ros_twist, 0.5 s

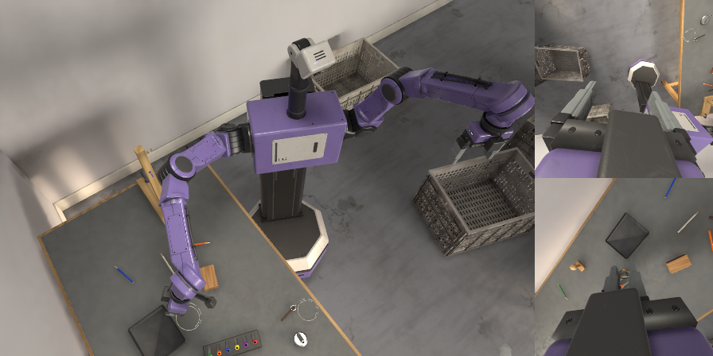R 609 -489 319, 3 -40 -92, -98 19 -11, 19. L 432 398 641, 0 0 -100, 0 -100 0, 94. Base. Camera 961 -252 1503, -54 9 -84, 17 99 -1

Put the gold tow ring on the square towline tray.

right_twist: {linear: {x: -0.048, y: -0.120, z: -0.191}, angular: {x: 0.23, y: -0.18, z: -0.66}}
right_gripper: {position: 0.016}
left_twist: {linear: {x: 0.000, y: -0.001, z: 0.000}, angular: {x: 0.00, y: 0.00, z: 0.00}}
left_gripper: {position: 0.094}
cmd_vel: {linear: {x: 0.000, y: 0.000}, angular: {z: 0.000}}
